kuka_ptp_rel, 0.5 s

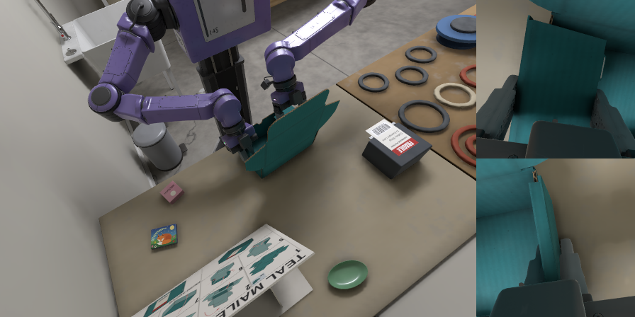R joints 61 51 98 116 -112 -84 87, 510 -155 23, 46 5 -89, 12 -99 0, 13. L joints 86 27 79 111 -93 -95 125, 474 35 65, 40 3 -92, 12 -99 3, 78. Torso joints 778. Base. Camera 890 -285 653, -55 13 -83, 45 88 -15

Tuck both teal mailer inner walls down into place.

R: PTP_REL {A1 0.97, A2 0.39, A3 0.32, A4 0.78, A5 2.52, A6 -1.64, A7 0.52}
R: GRIP(4.1)
L: PTP_REL {A1 3.69, A2 -1.12, A3 0.39, A4 1.59, A5 5.61, A6 -4.09, A7 1.85}
L: GRIP(67.6)
